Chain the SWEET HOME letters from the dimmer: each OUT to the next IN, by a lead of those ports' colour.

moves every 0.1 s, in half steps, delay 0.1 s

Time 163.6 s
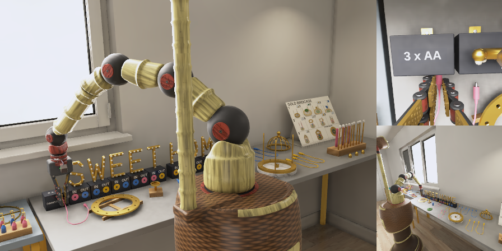C513 R369655601497600504584500554012e445520562

hold
R502496499
hold
hold
hold
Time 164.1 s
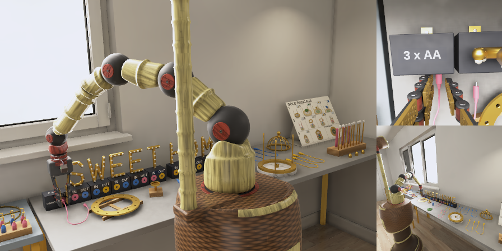C513 R369655601497600504584500554023e445520562

hold
R510480497
R523468494
R550468496501502502500
R578482500500506500500
R591494505500508500500
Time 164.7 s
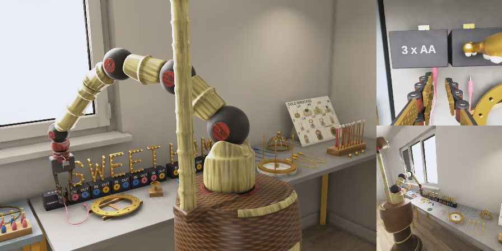C513 R374651600497600504584500554023e448515561

R587502508500506500500
R563514506500504500500
R537520502502504499500
R514516499
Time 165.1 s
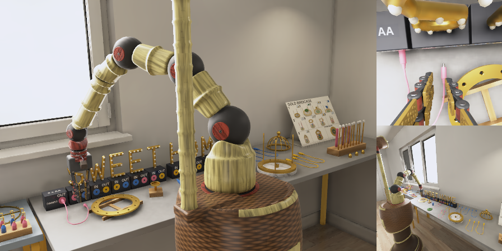C513 R390652602496600504587501550023e455507562

hold
hold
hold
hold
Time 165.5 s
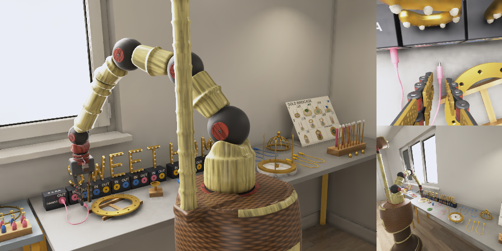C513 R392655601497600505587500549023e455508563

hold
R502508503498500501500
R502522506498502501500
R502528506
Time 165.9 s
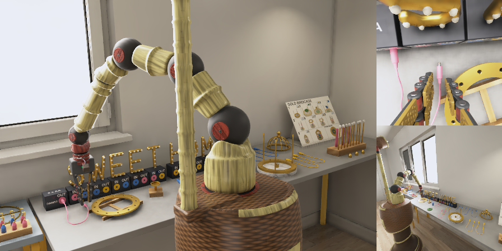C513 R392655602497600505587500549023e455509563

R501524502
R502512499
hold
hold
